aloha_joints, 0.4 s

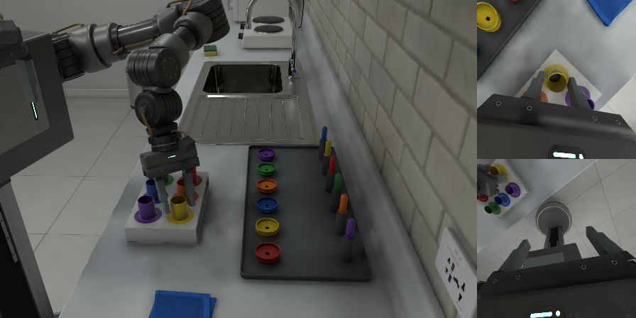R joints 146 22 -84 126 -74 57 -154, 296 -113 342, 0 0 -100, 0 -100 0, 110. L joints 107 21 -104 121 -65 -8 150, 486 80 75, 26 -22 -94, -64 -77 0, 46. Torso joints 716. Base. Camera 909 -556 606, -35 80 -49, 92 40 -2
[1.865, 0.369, -1.812, 2.120, -1.141, -0.133, 2.618, 0.41, 2.542, 0.384, -1.460, 2.202, -1.286, 0.991, -2.684, 1.00, 0.716, 0.000, 0.000, 0.000]

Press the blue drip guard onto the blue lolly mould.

[1.883, 0.371, -1.801, 2.123, -1.149, -0.112, 2.624, 0.41, 2.542, 0.385, -1.459, 2.202, -1.286, 0.991, -2.683, 1.00, 0.716, 0.000, 0.000, 0.000]
